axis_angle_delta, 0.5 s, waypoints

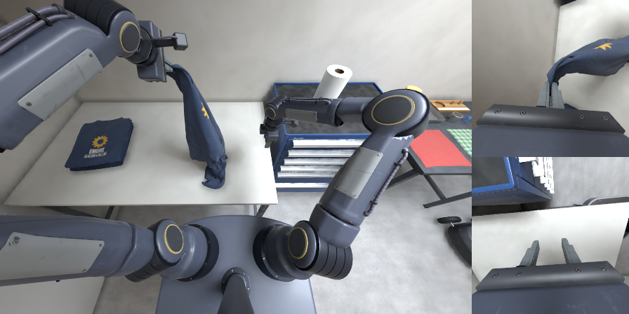R 519 -149 987, 10 0 -99, -99 0 -10, 46. L 509 198 1346, 75 0 -67, -67 0 -75, 4. Base. Head 0 57. Camera 42 0 1587, 54 0 -84, 0 -100 0

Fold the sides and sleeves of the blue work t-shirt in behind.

right position: 0.0 0.0 0.0
left position: -0.1 0.9 3.2; rotation: -0.08 -1.00 -0.01 3.8; gripper: 0.0
base: 0.0 0.0 0.0
